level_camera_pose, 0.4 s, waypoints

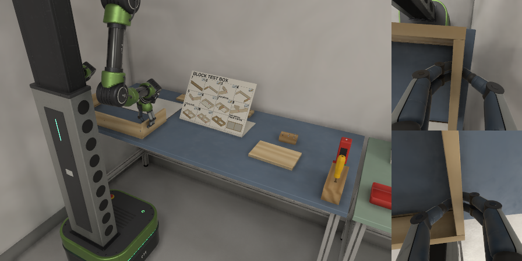R -274 846 1524, 6 100 -3, 87 -7 -49, 8, tips 0 -12 144, 12 12 146, -12 13 146. L -727 845 1780, -7 96 -25, -86 7 50, 8, tips 0 14 144, 12 -12 146, -12 -11 146. Base. Camera 905, 0 50 86, 100 1 0
R432711631506600497587493451008t500500500i500500500m500500500 L318711695493596475414507550008t500500500i500500500m500500500 B500500500

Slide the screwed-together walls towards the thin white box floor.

R432712631506600497587493451006t500499500 L318712695493596474414507550006t500501500
